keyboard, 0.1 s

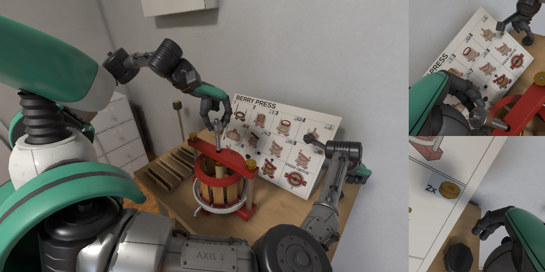R 397 508 428, 0 100 0, 88 0 48, 60, tips 15 9 124, 24 84 125, 7 84 126, -10 41 66, -22 39 59. L 10 266 465, 1 100 2, -89 1 -45, 24, tips 15 -27 125, 23 -66 125, 6 -67 125, -10 -43 56, -22 -42 51. Base. Camera 580, -5 54 84, 100 10 0

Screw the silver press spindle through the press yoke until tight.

L> f2 x15
